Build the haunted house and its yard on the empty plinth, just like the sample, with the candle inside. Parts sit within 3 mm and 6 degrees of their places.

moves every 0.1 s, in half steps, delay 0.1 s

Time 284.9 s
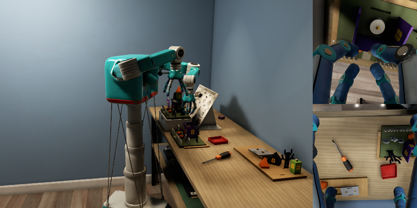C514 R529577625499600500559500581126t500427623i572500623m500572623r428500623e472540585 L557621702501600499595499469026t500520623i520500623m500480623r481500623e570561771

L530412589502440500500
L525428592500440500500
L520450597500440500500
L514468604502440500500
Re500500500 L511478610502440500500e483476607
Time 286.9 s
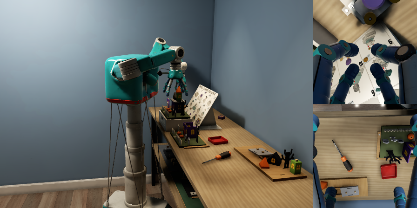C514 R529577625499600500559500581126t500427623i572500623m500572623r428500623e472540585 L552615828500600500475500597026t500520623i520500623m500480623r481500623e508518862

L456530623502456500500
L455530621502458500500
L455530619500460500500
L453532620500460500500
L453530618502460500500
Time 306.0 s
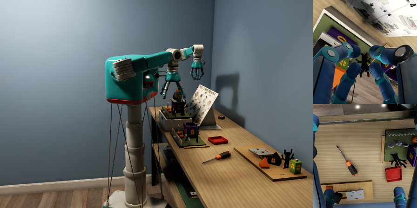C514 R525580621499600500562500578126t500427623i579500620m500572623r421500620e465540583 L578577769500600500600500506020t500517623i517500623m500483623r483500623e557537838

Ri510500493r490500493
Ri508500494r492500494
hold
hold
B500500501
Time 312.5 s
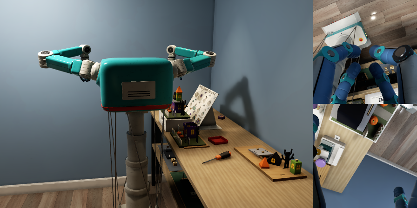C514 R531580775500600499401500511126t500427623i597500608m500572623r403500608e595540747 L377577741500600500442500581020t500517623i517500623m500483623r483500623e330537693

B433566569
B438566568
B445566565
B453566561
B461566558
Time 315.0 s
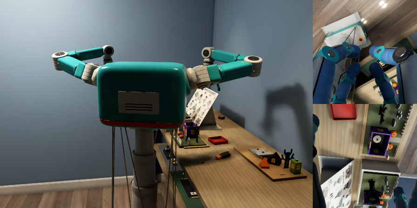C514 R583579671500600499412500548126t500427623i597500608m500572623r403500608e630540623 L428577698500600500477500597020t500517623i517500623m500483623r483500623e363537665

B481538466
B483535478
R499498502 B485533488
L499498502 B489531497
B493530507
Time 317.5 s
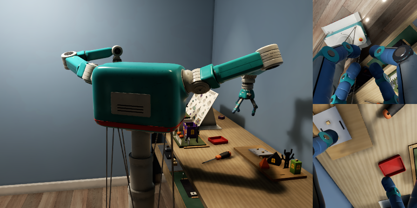C514 R627603616499600500443500582077t500452623i597500608m500541623r403500608e623523550 L441577698500600500492500600020t500517623i517500623m500483623r483500623e373537676

R584552427501520498500t500507500m500488500
R585552425500522500500t500510500m500487500
R585552425500522500500t500512500m500487500
R584552427501522498500t500512500m500487500
R582552428501520498500t500512500m500494500
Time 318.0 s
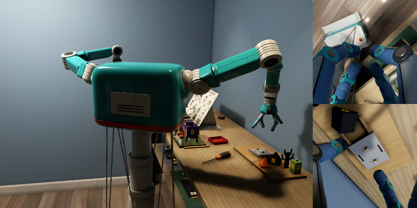C514 R650618595499600500461500592045t500466623i597500608m500524624r403500608e620520546 L441577698500600500492500600020t500517623i517500623m500483623r483500623e373537676

R579550429500520500500t500513500m500493500
R575546434500518500500t500513500
R558534448499514497500t500502499m500494498
R539522464499510497500t500504497i498500502m500490495r502500502
R518510482t500502499i499500500m500498499r501500500
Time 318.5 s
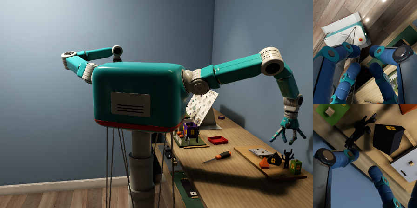C514 R669630579500600500476500597021t500480623i597500608m500515623r403500608e624527549 L441577698500600500492500600020t500517623i517500623m500483623r483500623e373537676

R506502496500502500500t500507499i499500501m500495498r501500501
R500498500t500509497i497500502m500492496r503500502
Rt500509496i495500504m500489494r505500504
Rt500499502i502500498m500506503r498500498
hold
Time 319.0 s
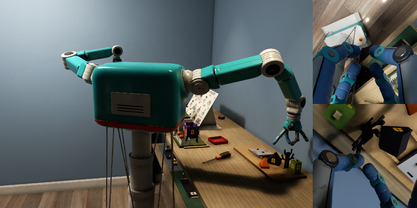C514 R671631577500600500478500597000t500490619i592500612m500504618r408500612e625529549 L441577698500600500492500600020t500517623i517500623m500483623r483500623e373537676

R496498498
R484504491500502500500
R471514481
R473524482500502500500i501500499r499500499
R481532488
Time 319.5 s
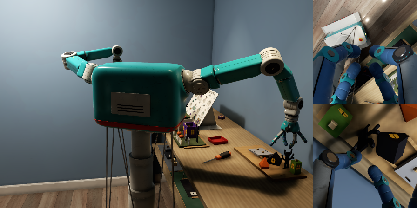C514 R667633575500600500479500598016t500485623i596500609m500515623r404500609e624528548 L441577698500600500492500600020t500517623i517500623m500483623r483500623e373537676

R489540495500502500500
R496542498
R501534498
R501524498
R500512500
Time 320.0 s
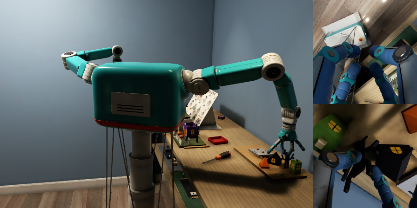C514 R665644574500600500480500598016t500485623i596500608m500515623r404500608e627533550 L441577698500600500492500600020t500517623i517500623m500483623r483500623e373537676

hold
hold
hold
Rt500505500m500495500
hold
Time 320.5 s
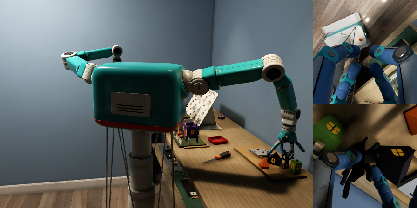C514 R665645574500600500480500598016t500485623i596500608m500515623r404500608e627534550 L441577698500600500492500600020t500517623i517500623m500483623r483500623e373537676

Rt500505500m500494500
Rt500505500m500494500
Rt500505500m500494500
Rt500505500m500494500
R500486500t500502499m500497498
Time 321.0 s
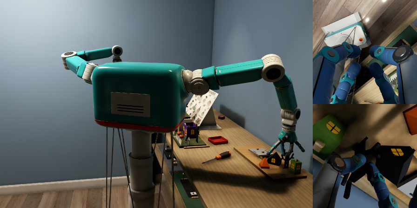C514 R665645574500600500480500598002t500493624i596500608m500508624r404500608e627534550 L441577698500600500492500600020t500517623i517500623m500483623r483500623e373537676

R498466499t500505496i498500502m500491494r502500502
R491444507t500509494i495500504m500486490r505500504
R475424520t500510493m500484490
R458420534i495500504m500486491r505500504
R440430551t500510494i495500504r505500504
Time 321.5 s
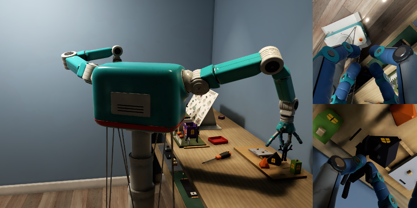C514 R661632577501600500480500598000t500494623i592500612m500506623r408500612e624526548 L441577698500600500492500600020t500517623i517500623m500483623r483500623e373537676

R426452565i495500504r505500504e483474489
R415470575499502502500i494500504r506500504
R408480581i494500504r506500504
R408482581i494500504r506500504
R408484581i494500503r506500503
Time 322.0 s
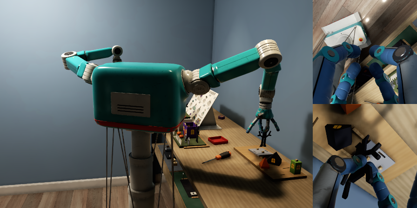C514 R640622597501600500480501598000t500494623i585500617m500506623r415500617e620519546 L441577698500600500492500600020t500517623i517500623m500483623r483500623e373537676

R406484582i494500503r506500503
R406484582501502503500
R408482581i495500502m500486492r505500502
R408482581
R406482580
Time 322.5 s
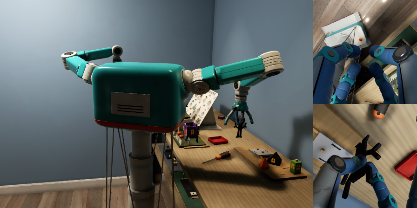C514 R615618620500600500481500598000t500494622i577500621m500506623r423500621e627531554 L441577698500600500492500600020t500517623i517500623m500483623r483500623e373537676

R406484580e522576593
R408484581
R406482582
R406482582499502502500
R406484580
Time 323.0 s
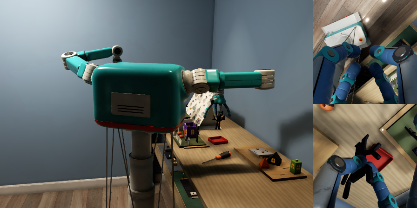C514 R589614643500600501482499598000t500494622i575500622m500506623r425500621e632551581 L441577698500600500492500600020t500517623i517500623m500483623r483500623e373538676

R406484580
R416490572
R431500558
R454512539500500500500
R476522521
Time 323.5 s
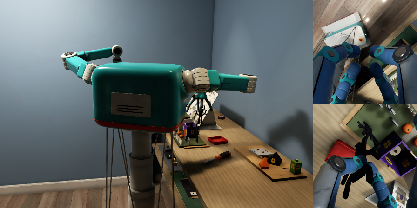C514 R568612662499600500482500598000t500494622i575500622m500506623r425500621e621561611 L441577698500600500492500600020t500517623i517500623m500483623r483500623e373538676

R491522507
R496516498
R498508499
hold
hold
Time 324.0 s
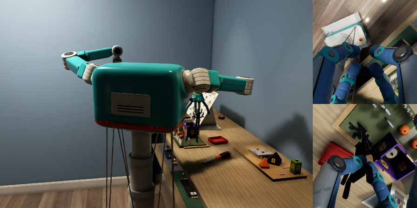C514 R566617664500600500482500598000t500494622i575500622m500506623r425500621e618565615 L441577698500600500492500600020t500517623i517500623m500483623r483500623e373538676

R499498497
hold
hold
hold
R499500497505500493500
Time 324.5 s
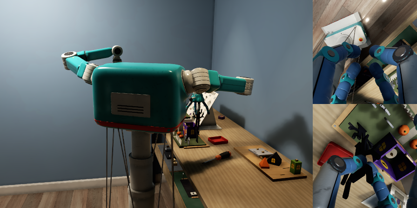C514 R566617664499600500482500598000t500494622i575500622m500506623r425500621e618565615 L441577698500600500492500600020t500517623i517500623m500483623r483500623e373538676

R497502497506500490500
R496500498505500493500
hold
R501498498
hold
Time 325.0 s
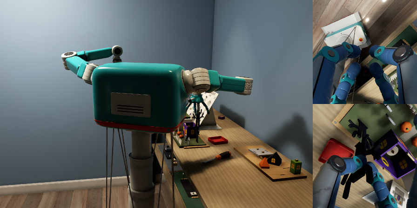C514 R565618664504600503483497598000t500494622i575500622m500506623r425500621e618565616 L441577698500600500492500600020t500517623i517500623m500483623r483500623e373538676

hold
R499498497
R499500497
R499504497501502498500
R501506498
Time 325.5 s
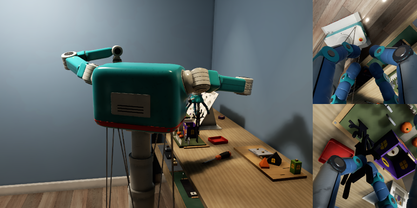C514 R565618664504600503483497598000t500494622i575500622m500506623r425500621e618565616 L441577698500600500492500600020t500517623i517500623m500483623r483500623e373538676

R501508498500500500500
R500510500
R498516499
R498522499
R499528497
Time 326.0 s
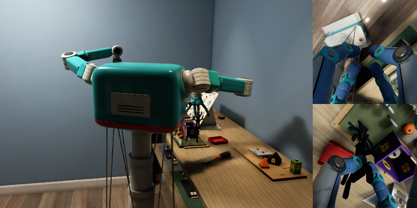C514 R565622664505600503483498599000t500494622i575500622m500506623r425500621e618567615 L441577698500600500492500600020t500517623i517500623m500483623r483500623e373538676

R501532498
R501530498
R501526498
R499520497
R498514499
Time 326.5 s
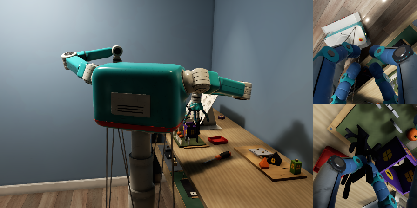C514 R565631664505600503483498599000t500494622i575500622m500506623r425500621e617571615 L441577698500600500492500600020t500517623i517500623m500483623r483500623e373538676

R500512500
R500516500
R499522497e496506500
R499526497
R500526500
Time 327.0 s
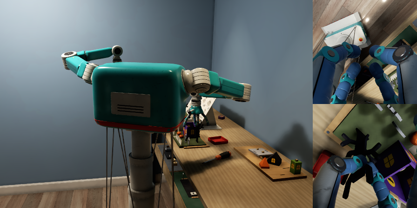C514 R565636664505600503483498599000t500494622i575500622m500506623r425500621e616574614 L441577698500600500492500600020t500517623i517500623m500483623r483500623e373537676

R501526498
R501520498
R499516497
R498512499
R500508500
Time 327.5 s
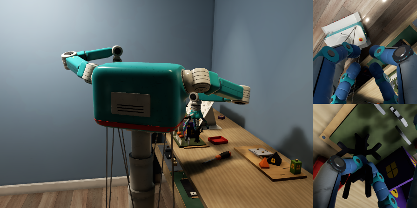C514 R565643664505600503483498599000t500494622i575500622m500506623r425500621e615577614 L441577698500600500492500600020t500517623i517500623m500483623r483500623e373537676

hold
hold
R501500498t500507496m500489493
Rt500502499m500496498
Rt500499500m500501500
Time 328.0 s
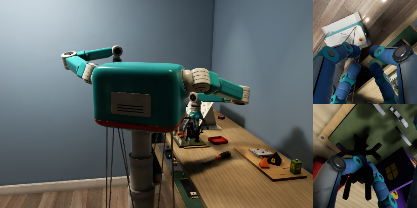C514 R565643664505600503483497598000t500494622i575500622m500506623r425500621e615577614 L441577698500600500492500600020t500517623i517500623m500483623r483500623e373537676

Rt500498500m500502500
Rt500497500m500503500
Rt500496500m500504500
Rt500494500i509500495m500506500r491500495
Rt500496500i514500492r486500492
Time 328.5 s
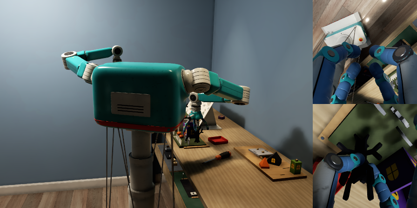C514 R565644664505600503483498599007t500489623i575500621m500510623r425500621e615578614 L441577698500600500492500600020t500517623i517500623m500483623r483500623e373537676

hold
Ri513500492r487500492
R499494497i509500494r491500494
R499478497i506500495r494500495
R501460498i503500497
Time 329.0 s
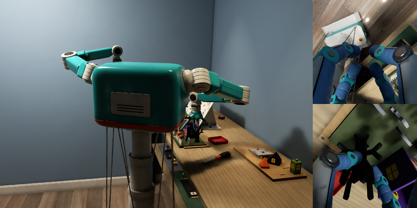C514 R565643664505600503483498599014t500486623i594500610m500514623r406500610e615577614 L441577698500600500492500600020t500517623i517500623m500483623r483500623e373537676

R500454500r499500499
R498460499i502500498
R501490498i502500498r498500498
R501520498i502500498r497500497
R499522497r497500497
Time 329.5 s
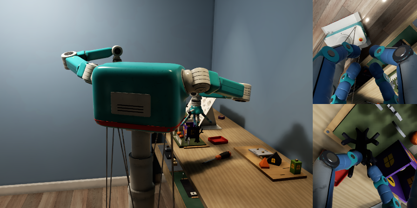C514 R565636664505600503483498599015t500486623i593500612m500514623r407500611e616574614 L441577698500600500492500600020t500517623i517500623m500483623r483500623e373537676

Ri502500498
Ri502500498
Ri502500498
Rt500499500i506500494r498500498
Rt500491504i503500497m500509503r501500501
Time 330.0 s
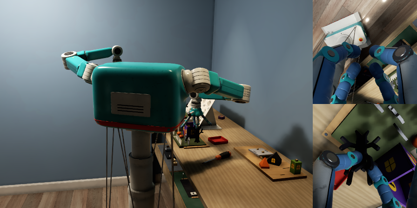C514 R565639664505600503483498599015t500486623i591500613m500514623r407500611e616575614 L441577698500600500492500600020t500517623i517500623m500483623r483500623e373537676

Rt500472507i496500503m500527506r508500506
Rt500455503i486500508m500546503r515500509
Rt500454497i483500509m500550497r518500510
Rt500465494i487500506m500537494r514500507
Ri494500502
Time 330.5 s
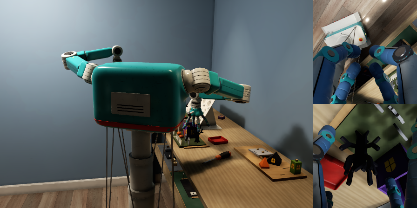C514 R565639664505600503483498599106t500439627i576500623m500559627r422500621e616575614 L441577698500600500492500600020t500517623i517500623m500483623r483500623e373537676

Ri499500499
Rt500498499i502500498m500503499
R503496497t500503499i500500497m500498499r504500500
R522492488t500504501i498500499m500494502r506500502
R549490475t500502500i501500497m500498500r502500500
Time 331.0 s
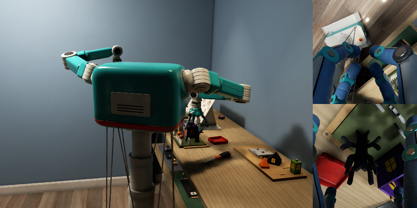C514 R566638664505600503483498599126t500429623i568500626m500571623r429500623e616575614 L441577698500600500492500600020t500517623i517500623m500483623r483500623e373537676

R580490459497500501500t500504501i498500500m500495502r505500502
R600490446t500500499i503500498m500501499r499500499
R611498442497498503500t500503501i497500501m500495501r505500501
R616508440t500498500i503500499m500503499r498500499e539450406
R618514440497500501500t500499500i502500499
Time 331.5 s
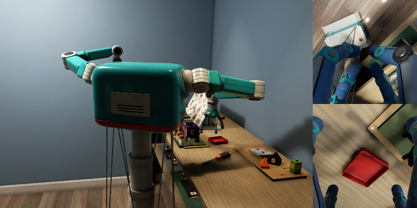C514 R591637651503600501482500598121t500432624i567500624m500566624r433500624e627567595 L441577698500600500492500600020t500517623i517500623m500483623r483500623e373537676

R618516440496500500500t500498499
R618514440r498500499
R618514440497500501500
R616516440497498501500
R613516441497498501500
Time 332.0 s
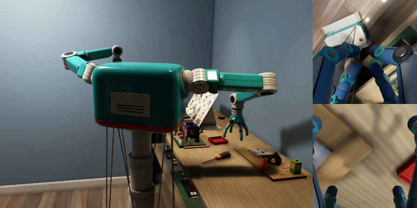C514 R623642634502600498482502598126t500430623i570500623m500570623r431500623e632556574 L441577698500600500492500600020t500517623i517500623m500483623r483500623e373537676

R612514443497498501500
R604512448497500501500
R582510458497500501500
R555506471
R528500485
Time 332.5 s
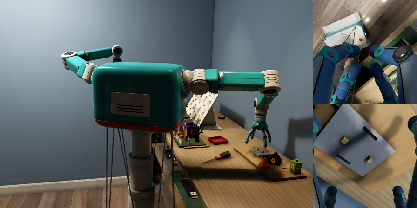C514 R649646621500600495481504598126t500430623i570500623m500570623r430500623e632552565 L441577698500600500492500600020t500517623i517500623m500483623r483500623e373537676

hold
R499498497
hold
R500502500498500499500
R501522503
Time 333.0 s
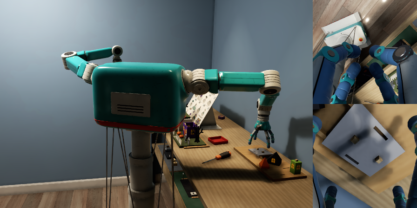C514 R651646619501600495481505598126t500430623i570500623m500570623r430500623e632552565 L441577698500600500492500600020t500517623i517500623m500483623r483500623e373537676

R504542502497500497500
R504554502
R502550501
R499540497
R499526497e499514513
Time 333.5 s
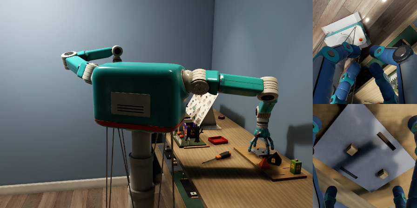C514 R652658620502600493481507598126t500430623i570500623m500570623r430500623e632560569 L441577698500600500492500600020t500517623i517500623m500483623r483500623e373537676

R500512500
R500502500
hold
hold
Rt500506500i496500500m500495500r505500500
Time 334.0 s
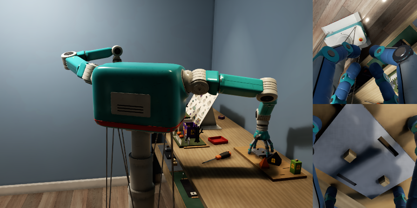C514 R652661620502600494481506598126t500430623i570500623m500570623r430500623e632562570 L441577698500600500492500600020t500517623i517500623m500483623r483500623e373537676

hold
Ri496500500m500495500r505500500
Rt500503500i496500500m500493501r505500500
Ri496500500m500492501r505500500
Rt500502500i496500500r505500500
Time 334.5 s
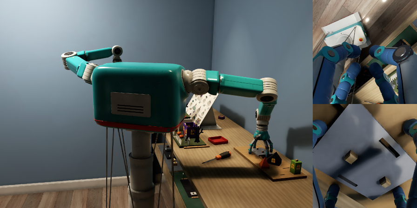C514 R652661620502600494481506598118t500437623i564500624m500568622r437500623e632562570 L441577698500600500492500600020t500517623i517500623m500483623r483500623e373537676

R500500496t500502500i496500500m500492501r505500500
Rt500502500i496500500m500492501r505500500
Rt500499500i496500500m500497501r505500500
Rt500498500i496500500r505500500
Ri496500500r505500500
Ri496500500r505500500
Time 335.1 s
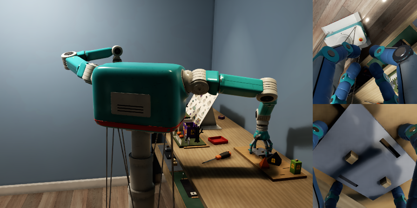C514 R652661620502600494481506598116t500437623i558500624m500566622r445500623e632562570 L441577698500600500492500600020t500517623i517500623m500483623r483500623e373537676

Ri496500500r505500500
Ri496500500r505500500
Ri496500500r505500500
Ri496500500r505500500
Ri496500500r505500500
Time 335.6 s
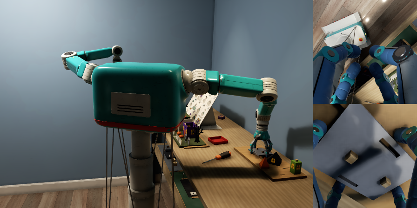C514 R652661620502600494481506598117t500436623i552500623m500566622r452500623e632562570 L441577698500600500492500600020t500517623i517500623m500483623r483500623e373537676

Rt500507500i496500500m500492502
Rt500512501i488500500m500484503r512500499
Rt500516501i481500499m500476503r519500498
R500496496t500515501i479500498m500474503r520500497
R500488496i480500498
R499478497m500476502
